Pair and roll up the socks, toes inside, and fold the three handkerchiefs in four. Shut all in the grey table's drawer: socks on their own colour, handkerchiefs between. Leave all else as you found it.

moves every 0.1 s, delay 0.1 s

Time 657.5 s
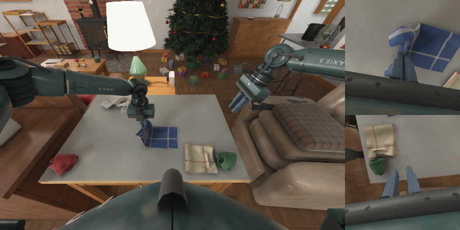C545 R560585343466594497491500600018e617523281 L468618346495600499600505500003e416532305 E500545

L520497499500500504500
L519500499500500504500
L519503499500500504500
L519506499500500504500
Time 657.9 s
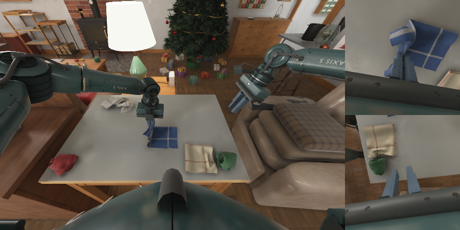C545 R560585343466594497491500600018e617523281 L475618346490599499599510500003e423532307 E500545

L519507499500500504500
L518508500501500504500
L516508500501500504500
L514509499500500503500
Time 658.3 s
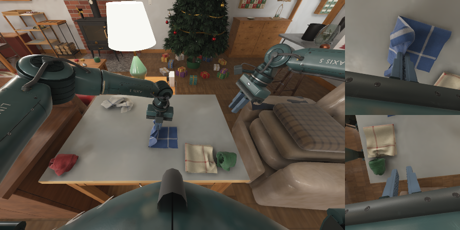C545 R560585343466594497491500600018e617523281 L483621346483599500599517500003e434534309 E500545

L514510499500500503500
L513511499500500504500
L512511499500500504500
L510511500500500504500
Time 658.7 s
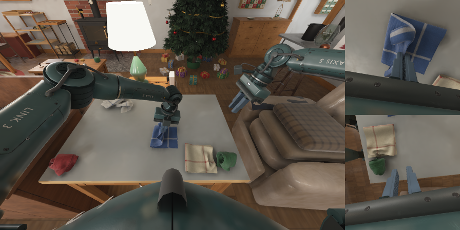C545 R560585343466594497491500600018e617523281 L489625345478598499598522500003e443538310 E500545

L507511500500500504500
L505510500500500504500
L504509500500500504500
L503509500500500504500
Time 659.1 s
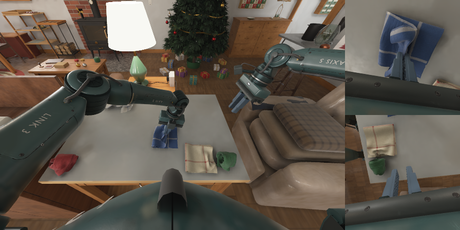C545 R560585343466594497491500600018e617523281 L492631345471596499596529500003e452544309 E500545

L503508500501500504500
L502507500501500504500
L502505500500500503500
hold
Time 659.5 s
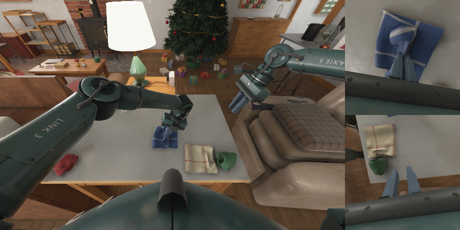C545 R560585343466594497491500600018e617523281 L493633345466594500594534501003e456546309 E500545

L500501500
hold
hold
L502500500500500495500
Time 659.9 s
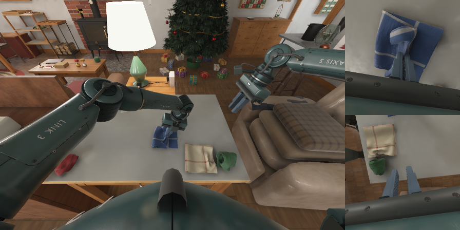C545 R560585343466594497491500600018e617523281 L493634345466594500594534501003e457547308 E500545

L504500500500500490500
L503500500500500492500
hold
L501500500500500499500
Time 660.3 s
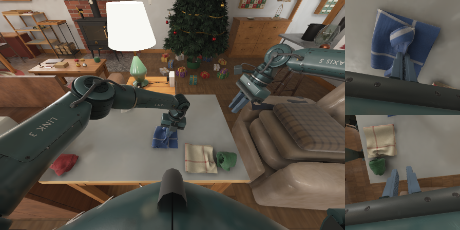C545 R560585343466594497491500600018e617523281 L495634345475597500597525501003e452546309 E500545

hold
hold
L500498500500500493540
L501496500500500486540e473492503
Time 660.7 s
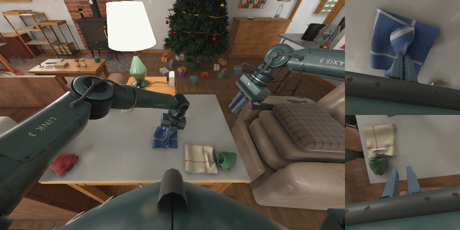C545 R560585343466594497491500600018e617523281 L495634345477597500597523500003e452546309 E500545

L501496501500500487540
L502498500500500491540
L503499500500500494540
L502499500500500496540
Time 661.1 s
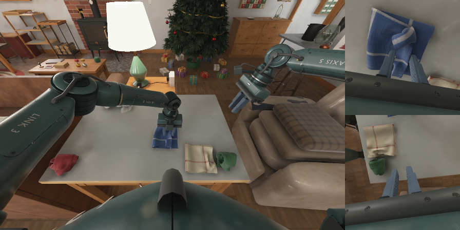C545 R560586343466594497491500600018e617523281 L495633345494600500600506501036e442544310 E500545

R500500500 L502500500500500497540
L501500500500500497540
L501500500500500498540
L501499500500500498532
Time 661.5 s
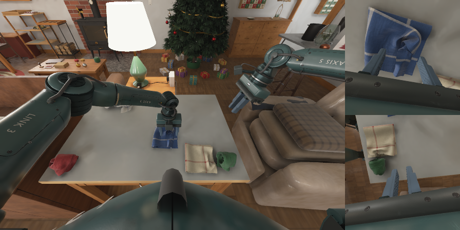C545 R560586343466594497491500600018e617523281 L496632345499600500600501501072e440544310 E500545

hold
L500500500
hold
hold
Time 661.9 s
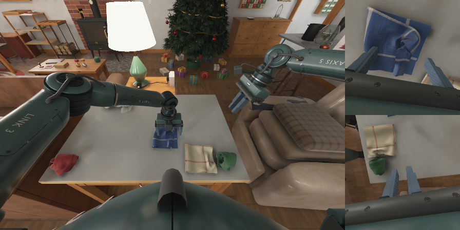C545 R560586343466594497491500600018e617523281 L496632345500600500600500501100e439544310 E500545

L498495499500500500460
L496491499500500500460
L494489501500500500460
L493491500500500500460
L490495500500500500460
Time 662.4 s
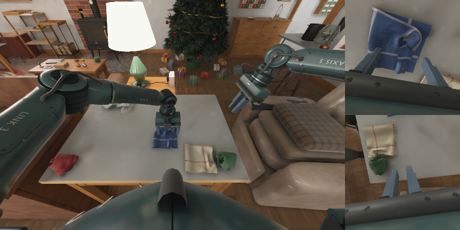C545 R560586343466594497491500600018e617523281 L495629345500600500600500500081e437542310 E500545

L486499500500500499460
L483501499500500498460
L482502498500500497460
L484503499499500497460
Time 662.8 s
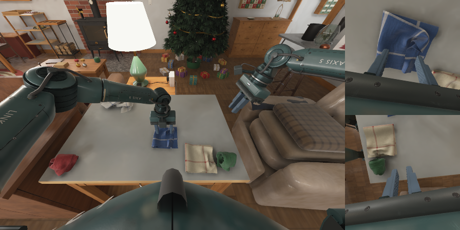C545 R560586343466594497491500600018e617523281 L489628345502600500600498501052e431540309 E500545

L489504499499500498465
L495508499500500499500
L498513500
L499516500
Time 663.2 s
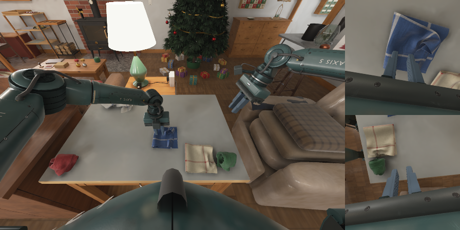C545 R560586343466594497491500600018e617523281 L484630344505600499600495501016e425541308 E500545

L500516500
L500512500
L500509500
L500506500
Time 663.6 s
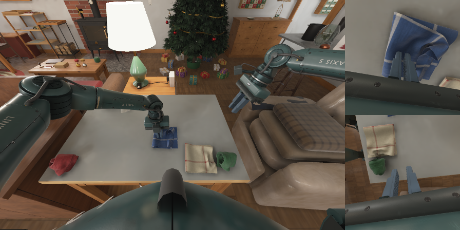C545 R560586343466594497491500600018e617523281 L484637344505600499600495500006e427546308 E500545

L500504500
hold
hold
hold
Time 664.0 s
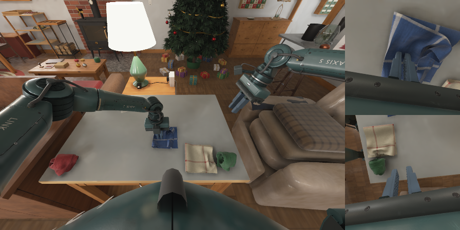C545 R560586343466594497491500600018e617523281 L484638345505600500600495501006e427546308 E500545

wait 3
L504501500500500500540
L508501500500500500540
L511501500500500500540
L513501500500500500540
L514500500500500500540
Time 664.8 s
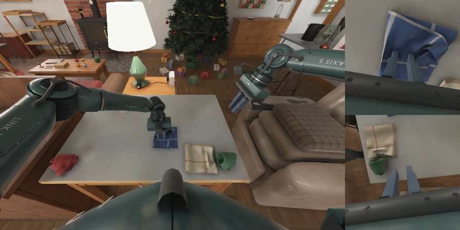C545 R560586343466594497491500600018e617523281 L487638345505600500600495501025e429547308 E500545

L515500499500500499540
L513500500500500499540
L511500500500500500540
L508501500500500500534
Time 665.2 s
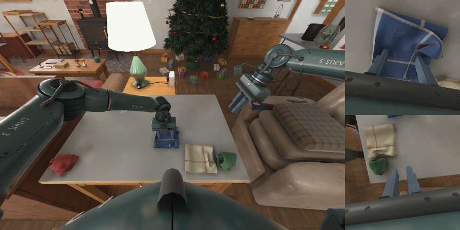C545 R560586343466594497491500600018e617523281 L493638345505600500600495500061e434548309 E500545

L506501500
hold
hold
hold
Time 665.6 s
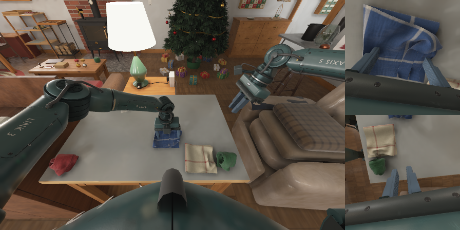C545 R560586343466594497491500600018e617523281 L495638344505600500600495500095e436548309 E500545

hold
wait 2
L499494501500500500500
L499487501500500501500
L500481501500500502500
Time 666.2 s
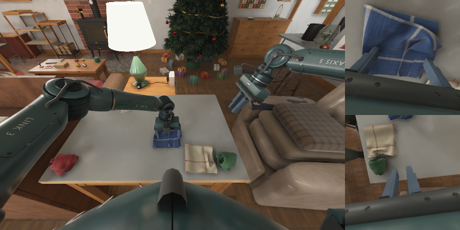C545 R560586343466594497491500600018e617523281 L495635345504600500600496500095e436546309 E500545

L500479500500500503500
L500481500500500503500
L500485500
L500492500
